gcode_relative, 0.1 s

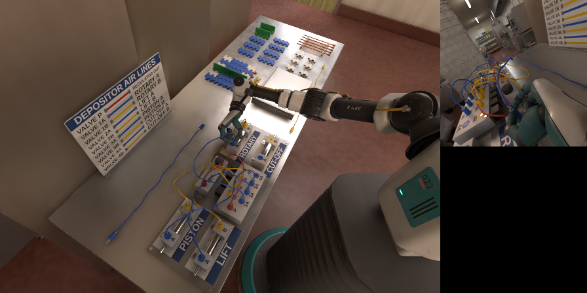R 394 -377 909, -31 85 -43, 93 37 6, 1, tips 19 35 105, 19 58 108, 6 44 63, -10 42 57, -21 41 52. Base. Camera 502 201 1688, -6 -58 -81, -100 0 7

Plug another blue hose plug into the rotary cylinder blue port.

G91 G1 X1.6 Y-0.5 Z-0.4 A0.0 B-0.3 C0.0 S0.0
